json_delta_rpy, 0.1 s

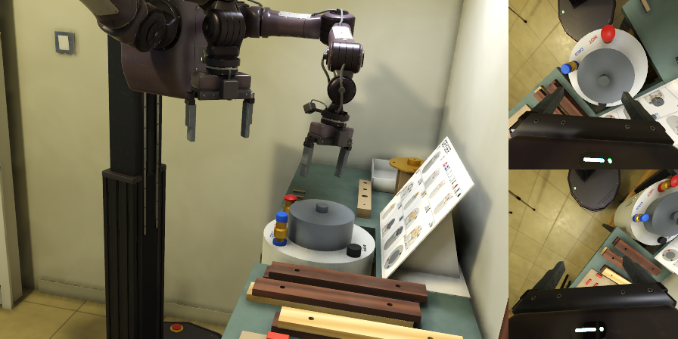R 323 -281 1157, 0 -1 -100, 58 82 -1, 110. L 458 12 1021, -8 -14 -99, 47 87 -16, 110. Base. Camera 833 -1193 1430, -40 86 -31, 90 44 6

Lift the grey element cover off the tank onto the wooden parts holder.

{"left": {"position": {"x": 1.6, "y": 3.4, "z": -2.0}, "rotation": {"roll": 1.6, "pitch": -1.2, "yaw": -0.4}}}
